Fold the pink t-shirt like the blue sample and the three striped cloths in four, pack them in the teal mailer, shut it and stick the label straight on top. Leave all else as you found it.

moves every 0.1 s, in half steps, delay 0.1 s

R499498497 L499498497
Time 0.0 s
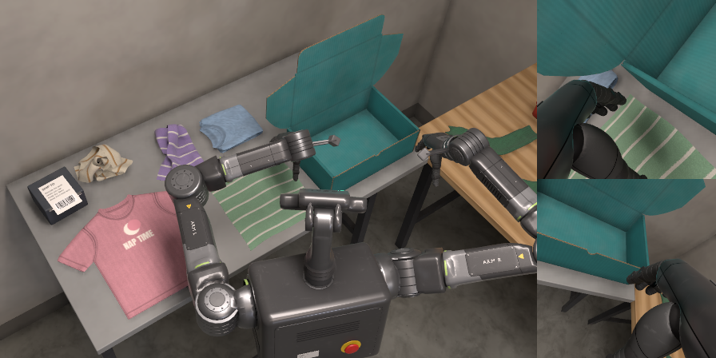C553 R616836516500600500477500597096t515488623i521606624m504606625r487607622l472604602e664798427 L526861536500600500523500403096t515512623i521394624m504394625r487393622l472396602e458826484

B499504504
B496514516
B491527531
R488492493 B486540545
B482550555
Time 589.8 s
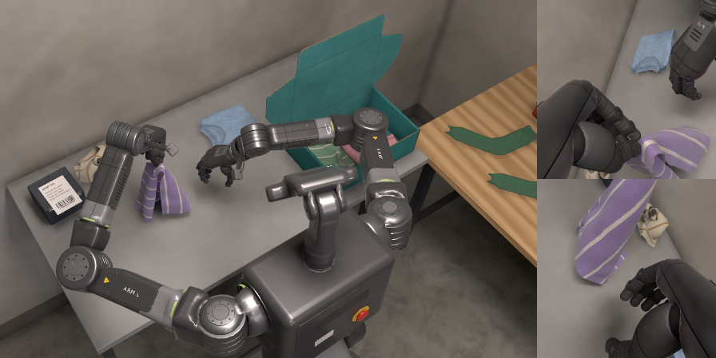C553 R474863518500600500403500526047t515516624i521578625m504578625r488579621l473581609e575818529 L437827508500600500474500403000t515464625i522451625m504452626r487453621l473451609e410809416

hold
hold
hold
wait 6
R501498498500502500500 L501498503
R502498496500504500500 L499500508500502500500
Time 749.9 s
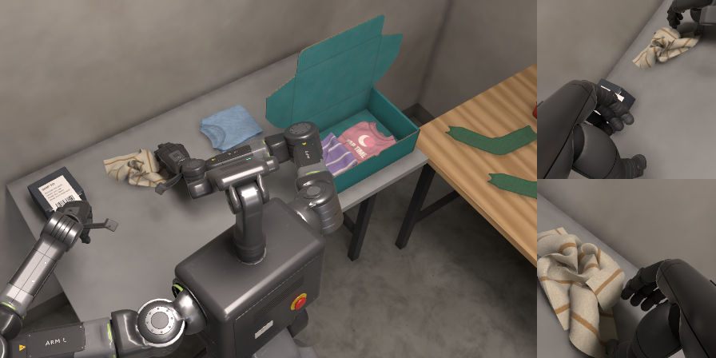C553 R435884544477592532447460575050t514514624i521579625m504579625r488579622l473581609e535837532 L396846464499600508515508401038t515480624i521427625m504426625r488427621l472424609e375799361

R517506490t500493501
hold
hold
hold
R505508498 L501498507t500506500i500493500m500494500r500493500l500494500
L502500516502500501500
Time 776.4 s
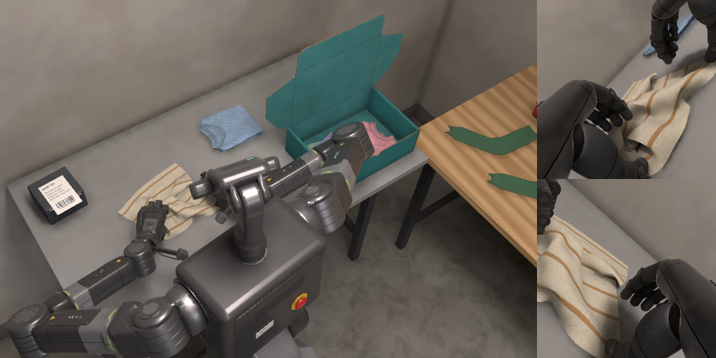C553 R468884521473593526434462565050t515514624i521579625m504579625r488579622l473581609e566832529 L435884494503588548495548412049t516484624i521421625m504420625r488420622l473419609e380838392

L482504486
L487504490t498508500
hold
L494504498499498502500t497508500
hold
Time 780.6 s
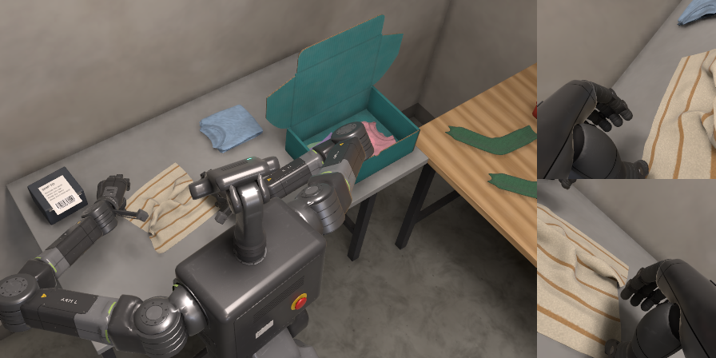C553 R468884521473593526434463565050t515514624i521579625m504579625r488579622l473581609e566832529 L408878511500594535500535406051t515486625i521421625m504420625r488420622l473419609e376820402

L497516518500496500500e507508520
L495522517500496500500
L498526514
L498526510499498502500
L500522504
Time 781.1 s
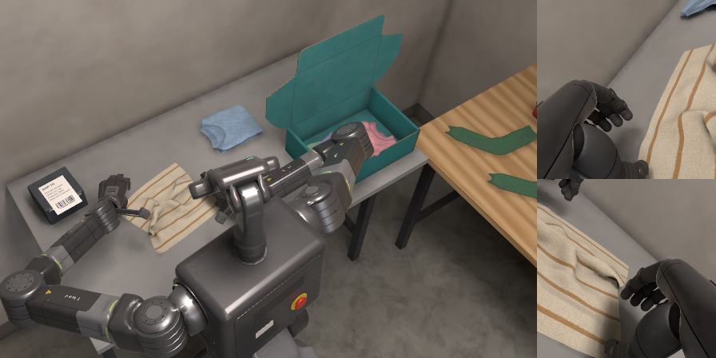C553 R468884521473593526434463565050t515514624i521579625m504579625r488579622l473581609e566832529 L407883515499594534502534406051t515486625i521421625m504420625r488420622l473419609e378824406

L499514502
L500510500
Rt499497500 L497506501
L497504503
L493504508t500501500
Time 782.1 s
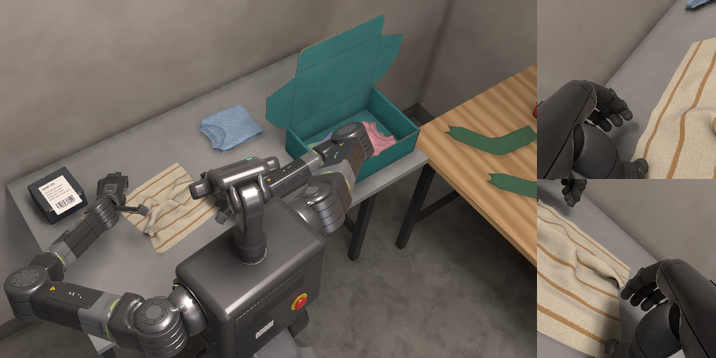C553 R468884521473593526434462565050t515515624i521579625m504579625r488579622l473581609e566832529 L404885519499594534503534406049t516485624i521421625m504420625r488420622l473419609e379824410

L477504525t499503500
L477504525
L477504525500498500500
L478504523500496500500
L478504523
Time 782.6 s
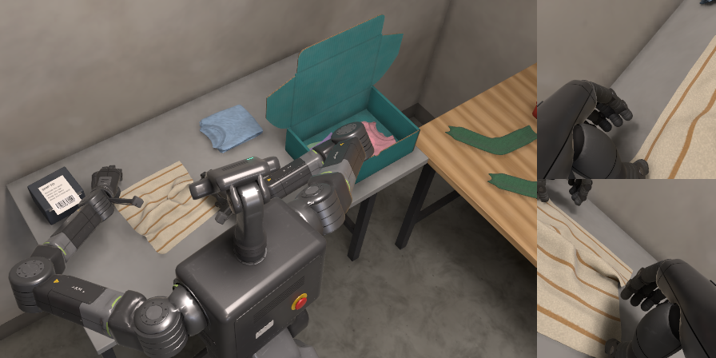C553 R468884521473593526434462565050t515514624i521579625m504579625r488579622l473581609e566832529 L399885526498594534506534406050t516486624i521421625m504420625r488420622l473419609e381822415

L478504521t498502500
L482504518e507492520
L485504515502498501500e507494516
L489504511e504498510
L493504506e504504506
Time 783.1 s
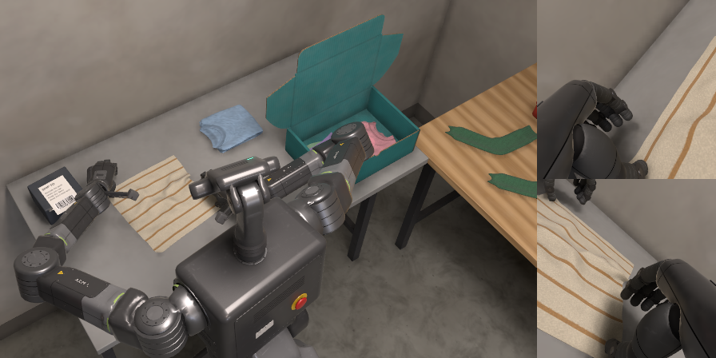C553 R468884521473593526434462565050t515514624i521579625m504579625r488579622l473581609e566832529 L395885530497594534507534406050t514486624i521421625m504420625r488420622l473419609e382820419

Le502506501
hold
hold
R502498501 L498498499498498499500t500502501
R502490501499498497500 L498490499
R500478500497498497500t499498501 L499476497496498500500
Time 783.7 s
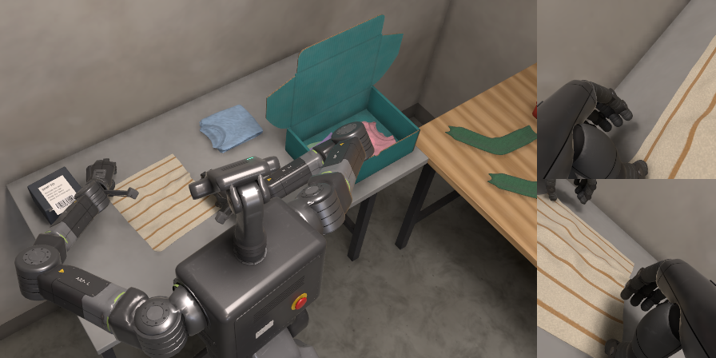C553 R469884521474593526434463565052t515513624i521579625m504579625r488579622l473581609e566831529 L395884531497594533508533406052t514487625i521421625m504420625r488420622l473419609e382819420

R497466501495496496500 L503464493494496500500t500499500
R494466504492496493500t500502500 L509460489489490500500
R488472508491496490500 L516470481487486499500t501498499
R478482512488496487500t501502499 L527478470484480498500
R466486519487496484500 L536484459483476495500
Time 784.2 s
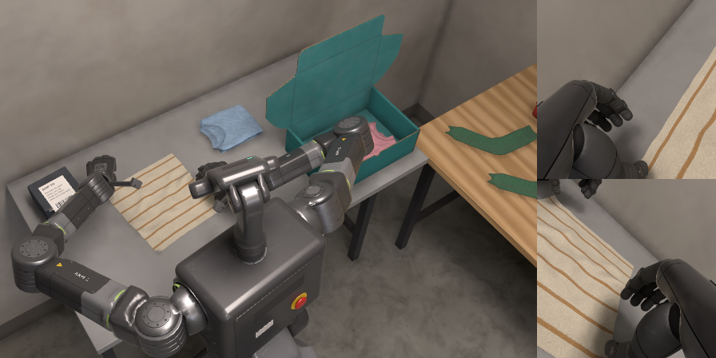C553 R466878523480596518430473566050t515514624i521579625m504579625r488579622l473581609e565826531 L398878527495597524517525405050t515486624i521421625m504420625r488420622l473419609e382812420

R460490525485494483500 L545488447483472495500
R455492527485494483500e453478520 L549492442483470495500e500486500
R457494526487496484500 L549494442483470493500e503486508
R460498525488496487500 L548498446485472494500
R465504522491496490500 L543508448485476494500
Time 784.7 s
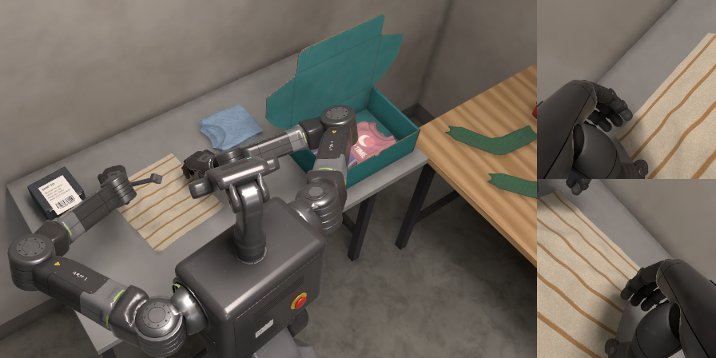C553 R456877530494600505424492565050t515514624i521579625m504579625r488579622l473581609e554822535 L410876512496600509543509410050t515486624i521421625m504420625r488420622l473419609e382809420

R468510519493498491500 L539516451487480495500
R474514515495498491500 L532520459490482494500
R478514511496498494500 L526518468493486495500
R486510507 L517512479494492498500
R492506503498500499500 L512508486496496498500
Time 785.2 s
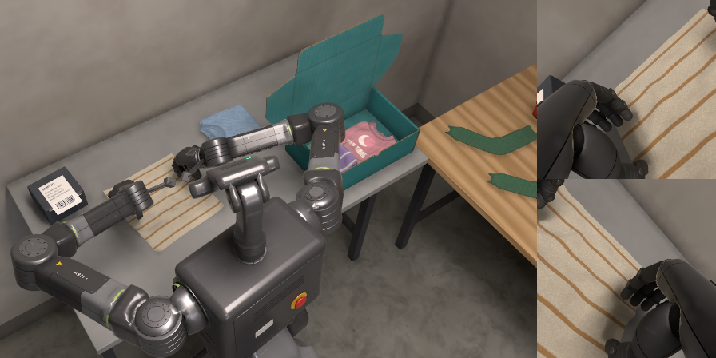C553 R451881533499600501423498563050t515514624i521579625m504579625r488579622l473581609e547822536 L416880505499600502553502415050t515486624i521421625m504420625r488420622l473419609e382812422

R497502501 L506504491498498499500
hold
L499498497
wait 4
R500498496
hold
hold
hold
R499502497 L501502498e502496505
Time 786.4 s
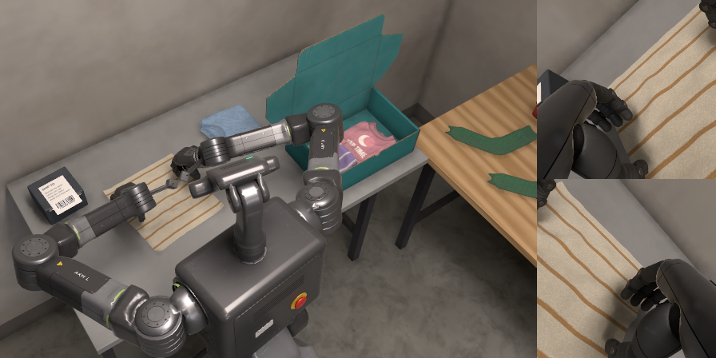C553 R450881533499600500423499564050t515514624i521579625m504579625r488579622l473581609e547823536 L417881504499600501554501416050t515486624i521421625m504420625r488420622l473419609e382812422

R498506499 L500506500
R497514501 L499514502
R497520501 L497520501
R497524501 L497526501
R497524503 L497524501
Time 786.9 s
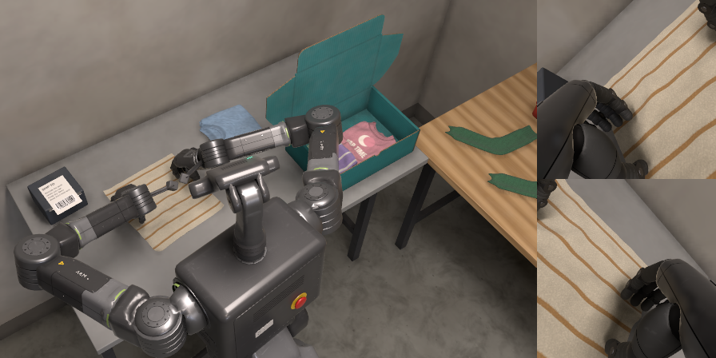C553 R450885534499600500423499564050t515514624i521579625m504579625r488579622l473581609e546825536 L416885504499600501554501416050t515486624i521421625m504420625r488420622l473419609e383814423

R497518503 L497520501
R500512500 L498512499
hold
R501504498
Rt500500501 L501504498500498500500t500499501
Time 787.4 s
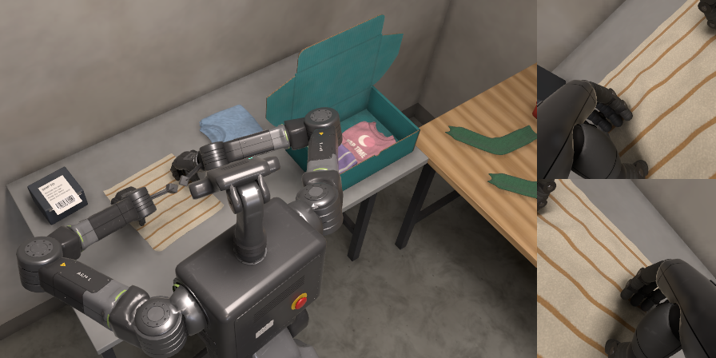C553 R449887534499600500423499564050t515514624i521579625m504579625r488579622l473581609e546826536 L416888505499600501554501416051t515486624i521421625m504420625r488420622l473419609e383816423

hold
hold
hold
R501506498t500505500i500495500m500495500r500495500l500497500 Lt501495500i500505500m500505500r500505500l500504500
hold
Ri500495500m500495500r500494500l500496500 Li500505500m500505500r500505500l500504500
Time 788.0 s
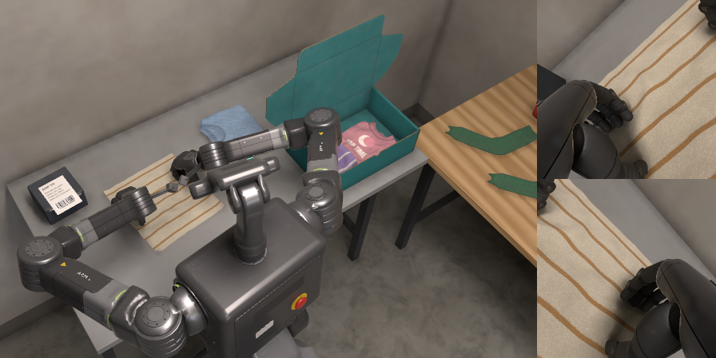C553 R449887534499600500423499564045t514515625i521575625m504575625r488575622l473579609e545826536 L416887505500600500554501416044t515484625i521425625m504425625r488424622l473422609e384816423

Rt501505500i500495500m500495500r500494500l500496500 Lt501495500i500505500m500505500r500505500l500504500
Rt501505500i500495500m500495500r500494500 Li500505500m500505500r500505500l500504500
Ri500495500m500495500r500494500l500496500 Lt500495500i500505500m500505500r500505500l500504500
Rt500506500i500495500m500495500r500494500l500496500 L498506499t500494500i500505500m500505500r500505500l500504500
Ri500495500m500495500r500494500l500496500 Li500505500m500505500r500505500l500504500
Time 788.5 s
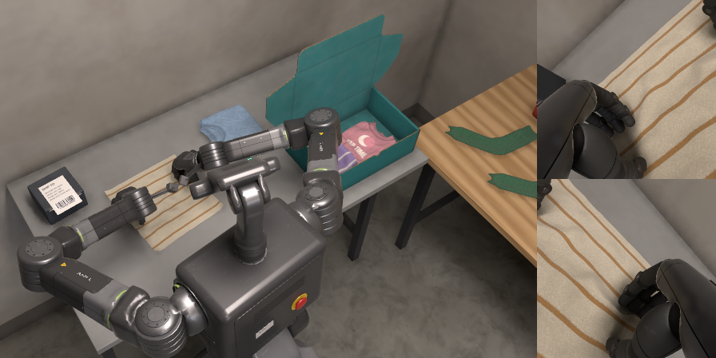C553 R449887534499600500423499564036t515518625i521568625m504568625r488567622l473573609e545826536 L416887505500600501554501416035t514481625i521432625m504432625r488431622l473428609e384816423

Rt500506500i500495500m500495500r500494499l500496500 Lt501494500i500505500m500505500r500505500l500505500
Rt501507500i500495500m500495500r500494499l500495500 Lt501493500i500505500m500505500r500505500l500505500
Rt501507500i500495500m500495500r500494500l500495500 Lt501493500i500505500m500505500r500505500l500505500
Rt501508500i500494500m500495500l500495500 Lt501493500i500506500m500505500r500505500l500505500
Rt500508500i500494500m500495500r500495500l500495500 Lt501492500i500506500m500505500r500505500l500506500
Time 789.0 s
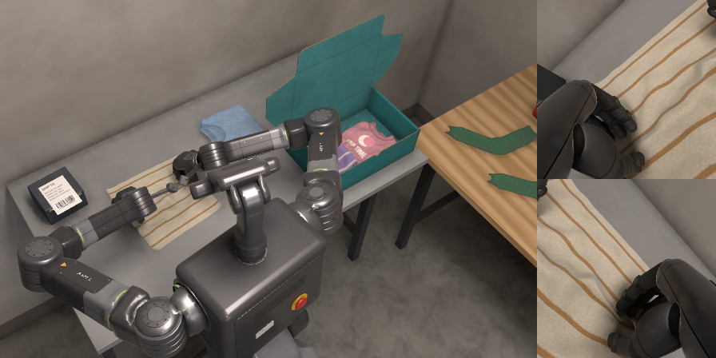C553 R449887534499600500423499564022t515524625i521560626m504560625r488558622l473566610e545826536 L416887505500600501554501416021t514475625i521440626m504440625r488439622l472435609e384816423

Rt500508500i500494500m500495500r500495500l500494500 Lt501492500i500506500m500505500r500505500l500506500
Rt500508500i500494500m500494500r500495500l500494500 Lt500492499i500506500m500505500r500505500l500506500
Rt501508499i500494499m500494499r500495500l500494500 Lt500492499i500506500m500505500r500505500l500506500
Rt501508499i500493499m500494500r500495500l500494500 Lt500493499i500507499m500505500r500505500l500506500
Rt501508499m500495500r500495500l500494500 Lt500495500i500506498m500505500r500506500l500506500
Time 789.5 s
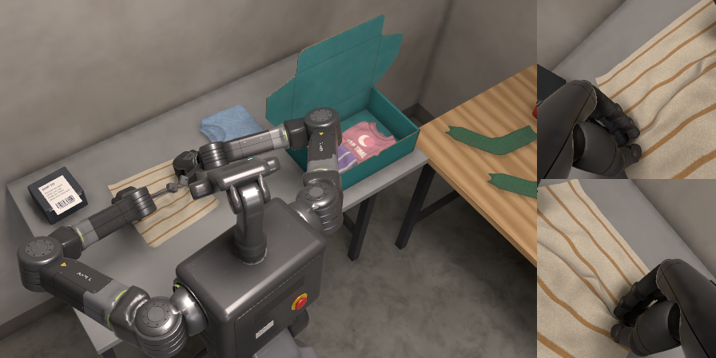C553 R449887534499600500423499564004t515533625i521551626m504552625r488550622l473557610e545826536 L416887505499600501554501416002t515465624i521449626m504447626r488447622l472445610e384816423

Rt500503500i500495499m500495500l500494500 Lt500495500m500505500r500506500l501506500
Rt501513496i499494497m500496498l500494500 L499506497t501491498i499506498m500502499
Rt503531487i498484493m501491495 Lt503473489i498514494m500507496
Rt506545476i497476488m502487493 Lt506458477i497523488m501512493
R501506498t507547472i497473486m502486492 Lt507455472i497526485m501514492
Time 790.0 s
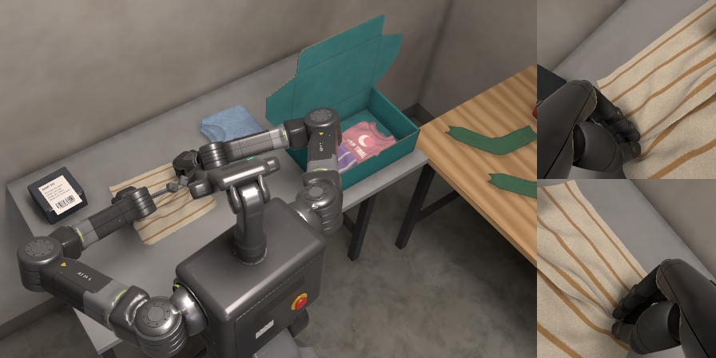C553 R449887534498600500423499564000t515535625i522549625m503550626r488547622l472549610e545826536 L416887505499600501554501416000t514463625i520451625m503451625r488453622l473451610e384816423

Rt507547472 Lt507455472
Ri496473485m503487492 Lm502511494
L501504498
hold
R500508496 L503504499
hold
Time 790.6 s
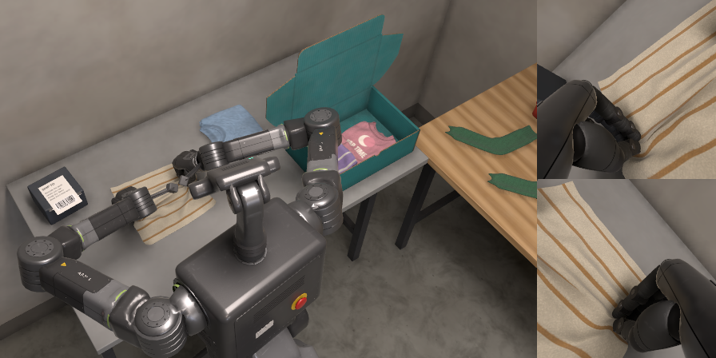C553 R449887534498600501423498564000t515538624i522550626m504548625r488547622l472549610e545826536 L416888505499600501554501416000t515462624i521452625m505452624r488453622l473451610e384816423

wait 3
R500508496 L503504499
hold
hold
R500508496 L500504500i497522487
hold
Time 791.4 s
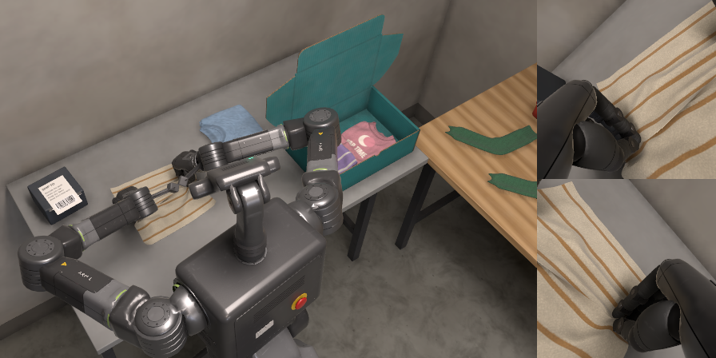C553 R449887534498600501423498564000t515538624i522550626m504548625r488547622l472549610e545826536 L417888506499600501554501416000t515459623i521454624m505451624r488453622l473451610e384816424

hold
Lt507460474
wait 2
Lt506464478i497519489m500508495r500497500l499497500
Lt503486493i500500499m499493500r499488501l496487502
Lt500515501i500477502m499480501r498473501l498473501
Lt500528502i501471501m500476501r499469501l501473499
Lt501531502i501469500m501481500r501481499
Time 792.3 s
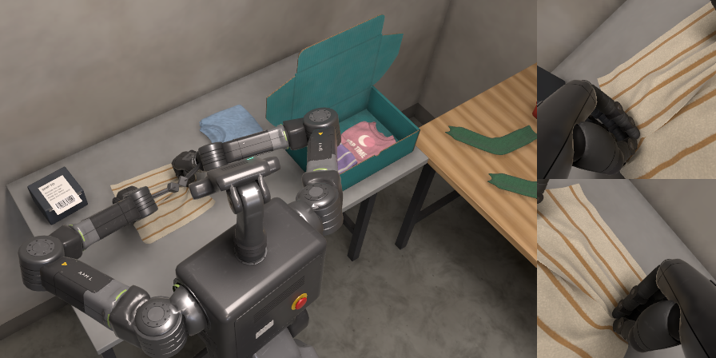C553 R449887534498600501423498564000t515538624i522550626m504548625r488547622l472549610e545826536 L417888506499600501554501416026t515473624i522434625m504430625r486424623l471423610e384816424

Lt500521500i499473498m500486500r502492498l502492498
L498506495t500515500i497483498m500493501
Lt501511500i498492499
Lt501508500i500504501l500499500
L500506496498500499500i501508502
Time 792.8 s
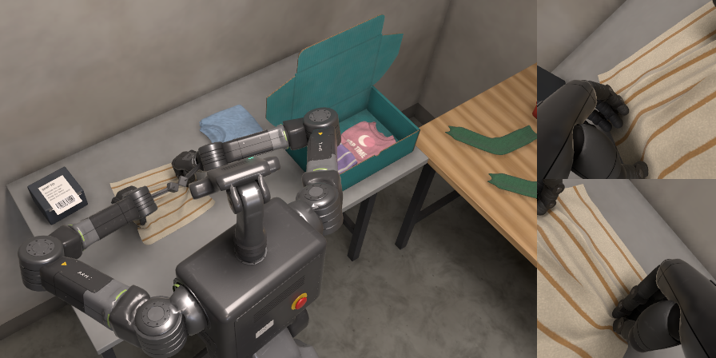C553 R449887534498600501423498564000t515538624i522550626m504548625r488547622l472549610e545826536 L416888506499600501554501416054t515488623i520415624m504423625r488420621l472418609e384816424

Lt501501500i501503501m500499500r500502500l500501500
Lt501491501i500503501m500501500r500504500l500504500
Lt501484499i500505500m500503500
Lt501480498i500508500m500504500r500503500l500503500
Lt501487498m500504499r500503500l500503500
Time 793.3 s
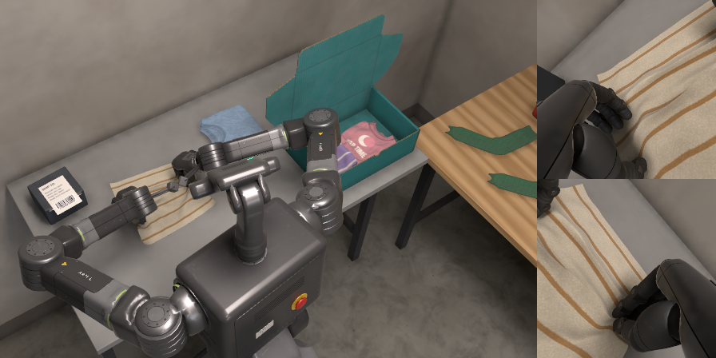C553 R449887534498600501423498564000t515539624i522550626m504548625r488547622l472549610e545826536 L416888506499600501554501416033t516472623i521422625m504426625r488424621l472422609e384816424

Lt500496500m500504500r500505500l500505500
L500506496t500502501i500503500m500504500r500506500l500506500
Lt499504501
Lr500504500l500503500
Ll500502500
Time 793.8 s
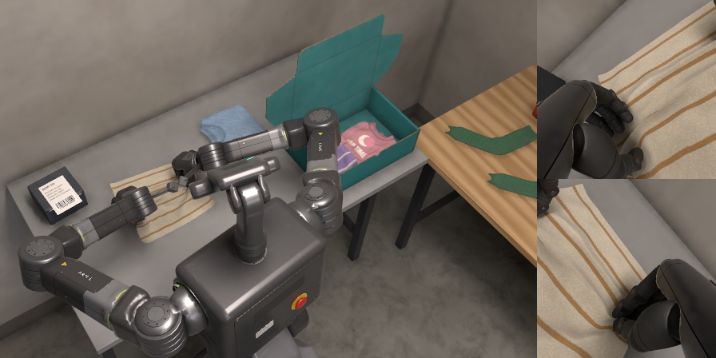C553 R449887534498600501423498564000t515539624i522550626m504548625r488547622l472549610e545826536 L416888506499600501554501416031t515473623i521424625m504431624r488431621l472429609e384816423

Lt500502501i500501500
Lt500502501m500500501
hold
Lm500501500r500501500l501501500
L500502496
L502498496
L501490498
L500482500i500501500l500501500
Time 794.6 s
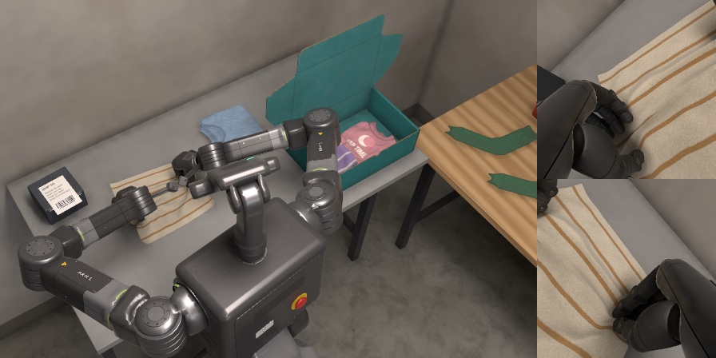C553 R449887534498600501423498564000t515539624i522550626m504548625r488547622l472549610e545826536 L416887505500600500554500416032t515475624i521425625m504432625r488433621l473431609e384816424

L498478506500502500500t500504500i500503500m500496500r500494500l500494500e500482504
L496482509500504500500t500509500i500497500m500490500r500488500l500489500
L491490516500512500500t500510500i500495500m500490500r500488500l500489500
L489496517502514501500l500493500
L488504513502512501500
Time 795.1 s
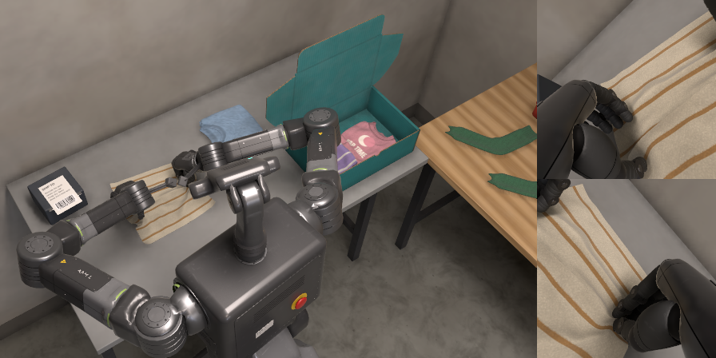C553 R449887534498600501423498564000t515539624i522550626m504548625r488547622l472549610e545826536 L415884508499600500549501413048t515485624i521422625m504421625r488421621l473420609e384813424

L495512507
L497520501500504500500
L500520500
L499516497
L501508498
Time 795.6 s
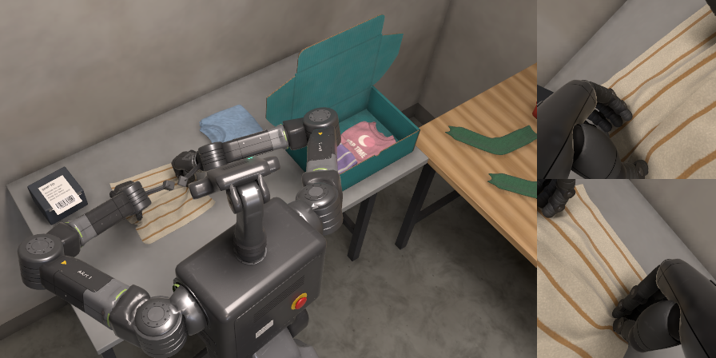C553 R449887534498600501423498564000t515539624i522550626m504548625r488547622l472549610e545826536 L414888510499600501546501411050t515486624i521421625m504421625r488420621l473419609e384815424

hold
hold
Lt501495500i500504500m500504500r500504500l500504500
Lt501494500r500505500l500505500
Li500505500m500504500l500505500
Li500504500m500504500r500505500l500505500
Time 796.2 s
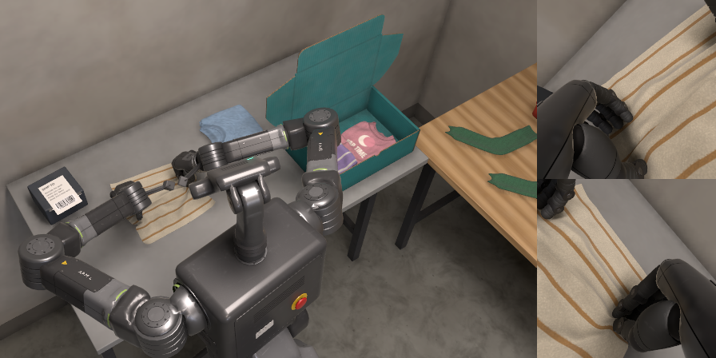C553 R449887534498600501423498564000t515539624i522550626m504548625r488547622l472549610e545826536 L415888510499600500546501411044t514484624i521425625m504425625r488425621l473424609e384815424

Li500504500m500504500r500505500l500505500
Lt501496500i500504500m500504500l500505500
Lt501495500i500504500m500504500r500504500l500505500
Li500504500m500504500r500504500l500505500
Li500504500m500504500r500504500l500505500
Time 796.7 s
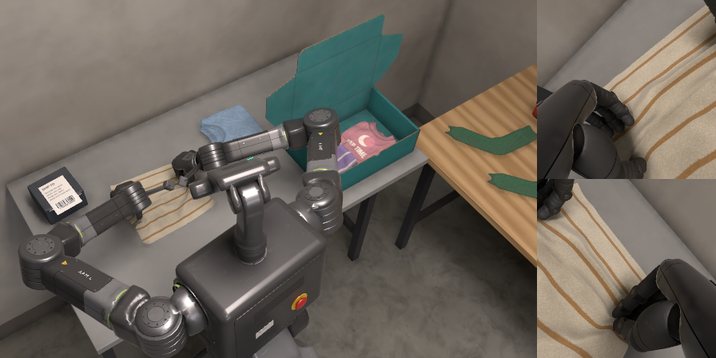C553 R449887534498600501423498564000t515539624i522550626m504548625r488547622l472549610e545826536 L415888510499600501546501411036t514482624i521430625m504431625r488432621l472431609e384815424

Lt501495500i500504500m500504500r500504500l500505500
Lt500495500i500504500m500504500r500504500l500505500
Lt500495500i500504500m500504500r500504500l500505500
Lt501494500i500504500m500504500r500504500l500505500
Lt501494500i500504500m500504500r500504500l500505500
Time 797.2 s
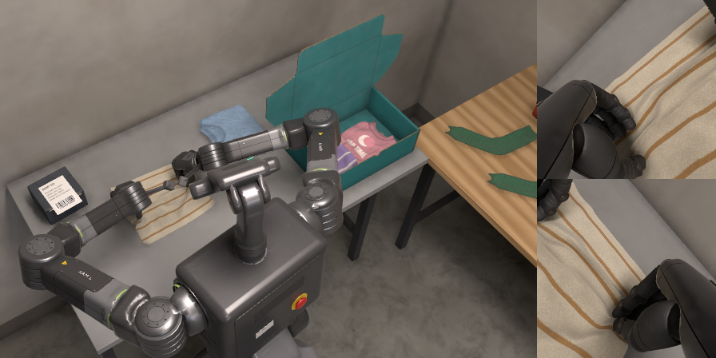C553 R449887534498600501423498564000t515539624i522550626m504548625r488547622l472549610e545826536 L415888510500600500546501411027t514479624i521437625m504438625r488438621l472440609e384815424

Lt501493500i500504500m500504500r500504500l500505500
Lt501493500i500504500m500504500r500504500l500505500
Lt501492500i500505500m500504500r500504500l500505500
Lt501492499i500505500m500504500r500505500l500505500
Lt500491499i500505500m500504500r500505500l501505500
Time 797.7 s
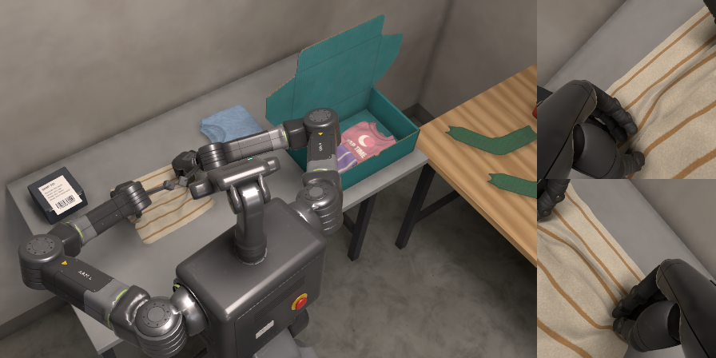C553 R449887534498600501423498564000t515539624i522550626m504548625r488547622l472549610e545826536 L415887510500600500546500411016t515474625i521443625m504444625r488444622l472447609e384815424

Lt500491499i500505500m500504500r500505500
Li500505500m500504500r500505500
Lt500495500i500505500m500504500r500505500
Lt500495500i500505499m500504500
Lt500495500i500504499m500505500
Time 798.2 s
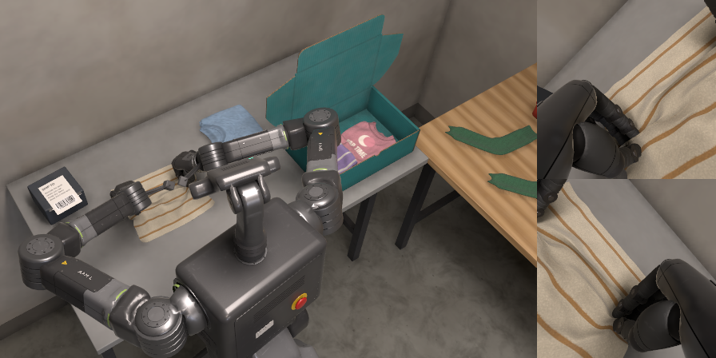C553 R449887534498600501423498564000t515539624i522550626m504548625r488547622l472549610e545826536 L415888510499600501546501411001t514466624i521450625m504450625r488452622l473451609e384815424

Lt501494500
Lt501493500i500503499
Lt501491498i500504499m500502499
Lt503473489i498514494m501508496
Lt506458477i497523488m501513493
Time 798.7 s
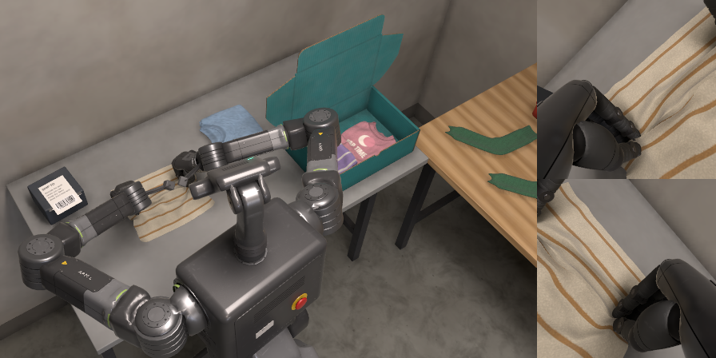C553 R449887534498600501423498564000t515539624i522550626m504548625r488547622l472549610e545826536 L415887510499600501546501411000t515464625i522451625m504452626r488453622l473451609e384815424

Lt507452470i496526485m501514491
Lt507453471
Lm501514492
hold
hold
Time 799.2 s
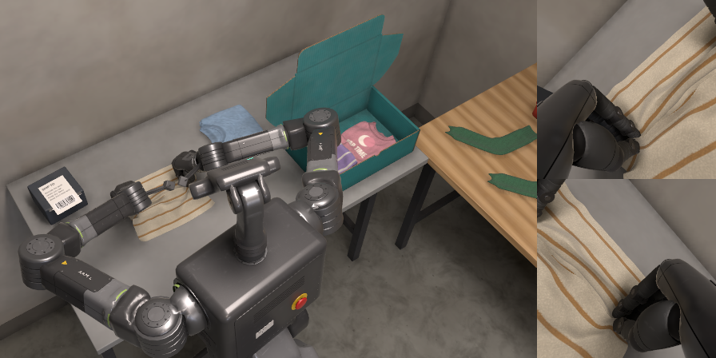C553 R449887534498600501423498564000t515539624i522550626m504548625r488547622l472549610e545826536 L415888510499600501546501411000t514462624i521450626m504452625r488453622l473451609e384815424

hold
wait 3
R502502496 L497504497
R502496496 L498498495
R501486498501504498500e497488503 L498484495500502500500
R500472500500506500500 L500470496
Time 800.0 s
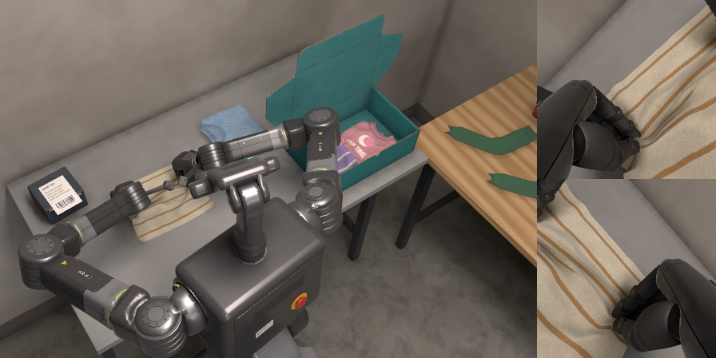C553 R449886534499600501424499565000t515539624i522550626m504548625r488547622l472549610e545825536 L414886509499600501545501411000t515461624i521450626m504452626r488453622l473451609e384815424

R499456497500506500500 L502454496502504501500e495472496
R500446500502506501500 L502446494e492464493
R497440503 L501438498504502502500e491462490
R496436505503500503500 L497436501504500502500e493466491
R493432508504498506500 L494432504506498502500e495466491
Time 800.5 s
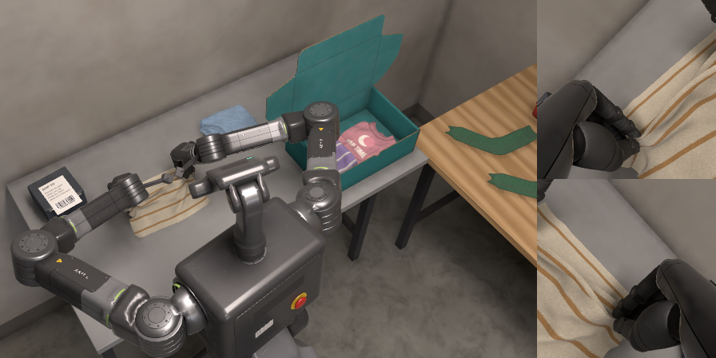C553 R448873535497600502426497567000t515539624i522550626m504548625r488547622l472549610e545820537 L414873510498600503544503410000t515461624i521450626m504452626r488453622l473451609e382807422

R492432510506498507500 L493434506507498503500e498466495
R488440513506498507500 L492438510509498504500
R488446514506496507500 L489446511509496504500
R484460519506496507500 L485460515509496506500
R480468522507498509500 L484470519510496506500t507455472
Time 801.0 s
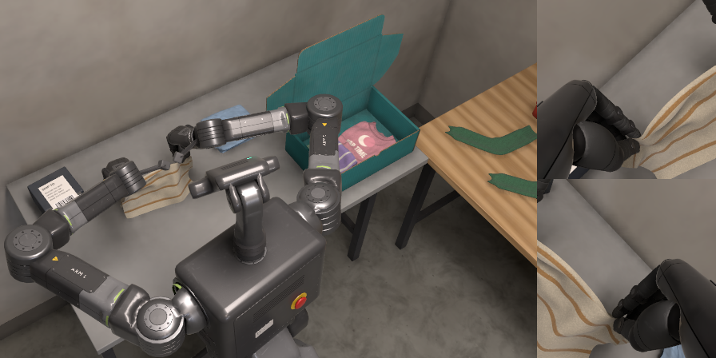C553 R445860540492599507424489564000t515539624i522550626m504548625r488547622l472549610e545815538 L411860513494599510546511412000t515461624i521450626m504452626r488453622l473451609e382801421

R475476529509498510500 L479476526510498506500
R472478536511498511500 L474478532513498505500
R468482541511496511500e491496501 L470482537512498507500
R465486544508498512500 L467488538512498507500
R468490541508498512500 L470490537512498507500
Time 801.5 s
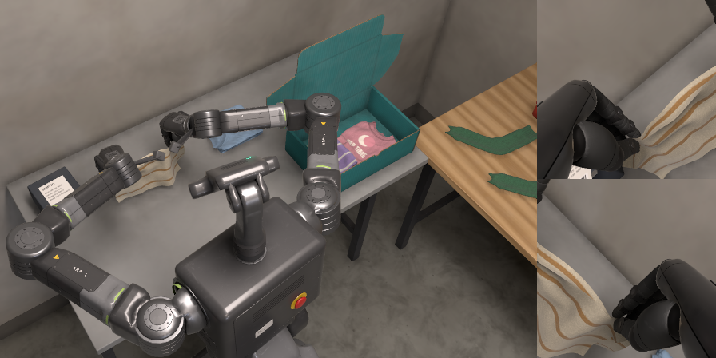C553 R438856549483598513424479562000t515539624i522550626m504548625r488547622l472549610e543815538 L405856522489598518547521414000t515461624i521450626m503452626r488453622l473451609e383801423

R473494534507498509500 L472494532511498505500e507504514
R481496525506498507500 L482496523509498504500
R488496514 L488498513
R494498504 L496498505
R498498499502500501500
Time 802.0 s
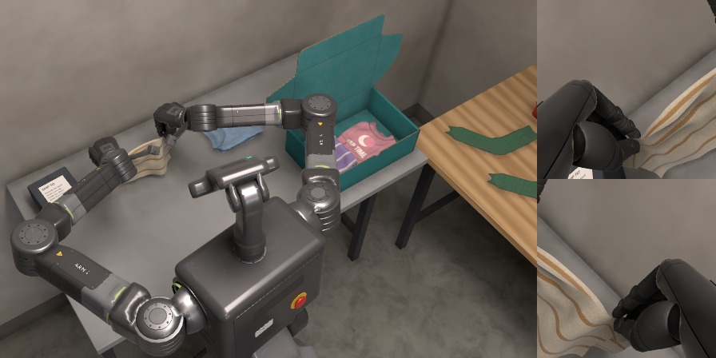C553 R433856555479596516425473560000t515539624i522550626m504548625r488547622l472549610e541816538 L401856528487596524547527416000t515461624i521450626m503452626r488453622l473451609e384802425

hold
hold
hold
hold
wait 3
R502498494 L503498493502500501500
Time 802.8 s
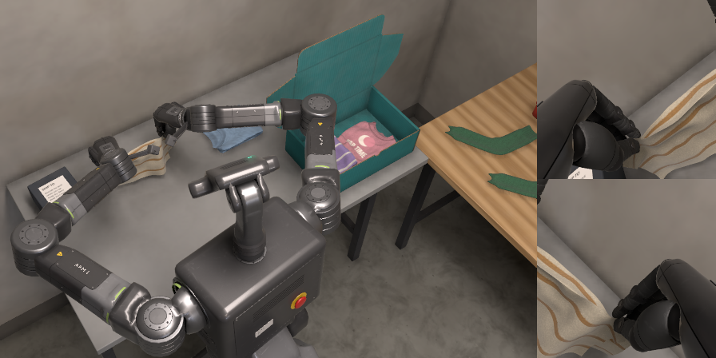C553 R433856555479596517425473560000t515539624i522550626m504548625r488547622l472549610e541816538 L401856528487596524547527416000t515461624i521450626m503452626r488453622l473451609e384802425

R506500490501500503500 L507500488
R515502480503500503500 L514502482503500503500
R524506473504500506500 L521506474507500505500
R530512465506500507500 L530512465509500506500
R536516459507500509500 L535516456511500505500
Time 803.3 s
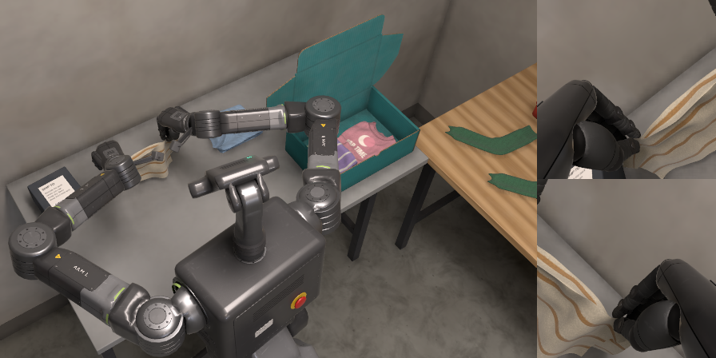C553 R437857551475595519426469559000t515539624i522550626m504548625r488547622l472549610e546818537 L404857523484595528546532417000t515461624i521450626m503452626r488453622l473451609e382804422

R538518455509500510500e540518492 L538518455510500506500e493520486
R540522454509500510500e541518491 L539522453510500506500e494522489
R539524453509500510500 L539526453510500506500e496526490
R539528453507500509500 L537530452512500507500e495534487
R538530455508498512500 L538530455512502507500e497536490
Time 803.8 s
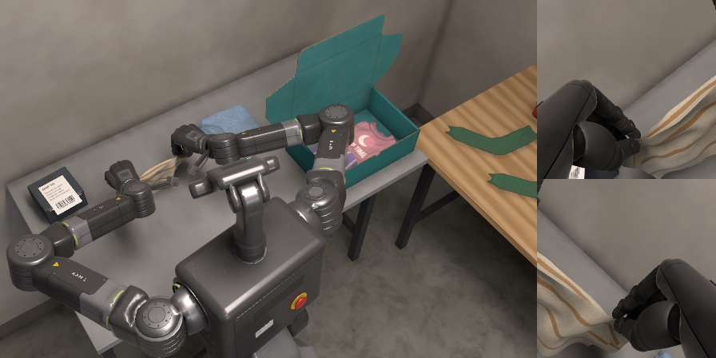C553 R447864539466590527429457556000t514540624i522550626m504548625r488547622l472549610e556823534 L414864511479590538544543421000t515461624i521450626m503452626r488453622l473451609e381810419

R535534456508496512500 L537534457512502507500e500540494
R534536458509498510500 L536536459510502506500e503540497
R534538460507500509500 L534538460511502505500e507542499
R533540462506500507500 L531540461509502504500
R530538465504500506500 L530538463507500503500
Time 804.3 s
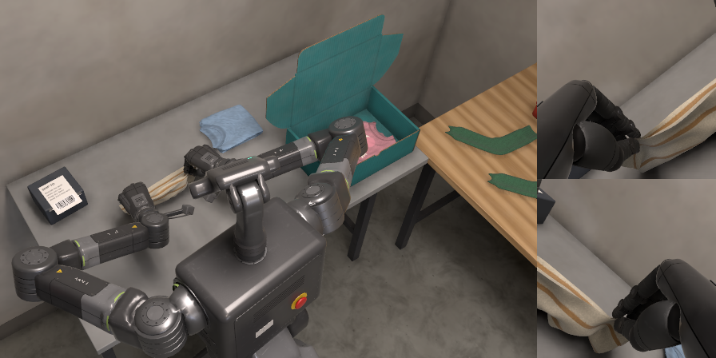C553 R454872530459586531432449553000t514540624i522550626m504548625r488547622l472549610e564830530 L422872503476586545541551425000t515461624i521450626m503452626r488453622l473451609e382820418

R523534470505500504500 L525534469505500504500
R519528475503500503500 L518528477503500503500
R512520481 L511520485
R509512489 L506512490502500501500
L503506493
